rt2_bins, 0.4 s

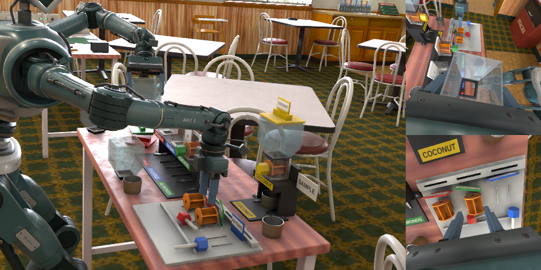R 449 -450 95, -2 0 -100, 1 -100 0, 47. L 397 -19 276, -13 -69 -71, -98 18 1, 93. Base. Camera -74 -1553 667, 39 87 -31, 92 -38 8

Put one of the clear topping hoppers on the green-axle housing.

0 129 127 127 129 127 128 146 164 63 131 128 128 145 57 128 128 128
